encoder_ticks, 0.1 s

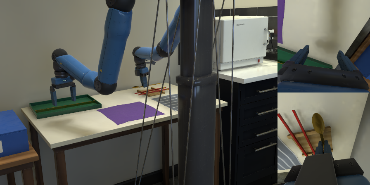R joints 13 38 49 -10 -86 -91, 628 -377 47, -2 -17 -99, 98 -18 1, 8. L joints 9 12 102 0 -114 -9, 491 281 113, 0 0 -100, 0 100 0, 94. Torso joints 722. Base. Camera -956 1025 568, 73 -63 -26, -66 -75 -4
2192,2479,2604,1936,1069,1007,8,2151,2183,3214,2048,747,1945,94,722,0,0,2048

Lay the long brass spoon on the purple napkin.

2169,2419,2740,1934,995,1021,0,2151,2183,3214,2048,747,1945,94,722,0,0,2048
